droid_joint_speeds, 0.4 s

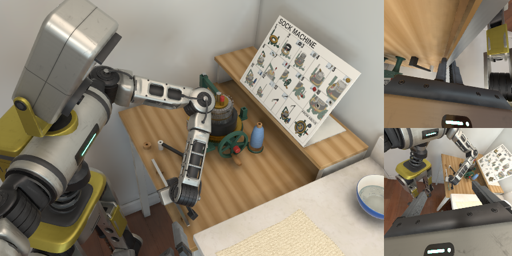R joints 108 69 -88 90 -20 99 -107, 356 -239 468, -34 81 -48, 66 57 49, 110. L joints 70 25 -117 102 88 -98 34, 236 196 34, -45 53 -71, -76 -65 0, 9. Torso joints 478. Base. Camera 503 -518 1061, -18 70 -69, 97 25 0

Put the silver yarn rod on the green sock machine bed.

[0.00, 0.00, 0.00, 0.00, 0.00, 0.00, 0.00, 0.00, 0.37, 0.29, 0.42, 0.28, 0.17, 0.04, -0.18, 1.00, 0.000, 0.000, 0.000, 0.000]
